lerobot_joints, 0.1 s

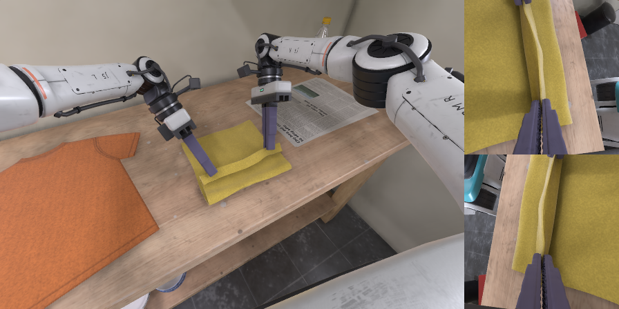R joints 93 21 -118 36 -49 110 -82, 487 -248 195, -59 16 -79, 81 14 -57, 4. L joints 98 -3 -124 48 -22 82 -43, 453 -67 194, -49 -37 -79, -82 -12 57, 4. Torso joints 347. Base. Head -18 48. Camera 145 -24 594, 64 -21 -74, -31 -95 0
{"right_j1.pos": 93.5, "right_j2.pos": 20.6, "right_j3.pos": -118.0, "right_j4.pos": 36.4, "right_j5.pos": -48.7, "right_j6.pos": 110.4, "right_j7.pos": -81.6, "right_grip.pos": 3, "left_j1.pos": 98.1, "left_j2.pos": -2.6, "left_j3.pos": -123.7, "left_j4.pos": 47.6, "left_j5.pos": -22.1, "left_j6.pos": 82.0, "left_j7.pos": -42.6, "left_grip.pos": 3, "t1.pos": 347.4, "forward.pos": 0.0, "left.pos": 0.0, "turn_left.pos": 0.0, "pan.pos": -18.0, "tilt.pos": 48.0}

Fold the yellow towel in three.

{"right_j1.pos": 93.2, "right_j2.pos": 20.3, "right_j3.pos": -118.1, "right_j4.pos": 36.1, "right_j5.pos": -48.8, "right_j6.pos": 110.5, "right_j7.pos": -81.6, "right_grip.pos": 0, "left_j1.pos": 97.3, "left_j2.pos": -3.0, "left_j3.pos": -123.1, "left_j4.pos": 46.2, "left_j5.pos": -22.7, "left_j6.pos": 83.0, "left_j7.pos": -42.5, "left_grip.pos": 1, "t1.pos": 346.8, "forward.pos": 0.0, "left.pos": 0.0, "turn_left.pos": 0.0, "pan.pos": -18.0, "tilt.pos": 48.0}
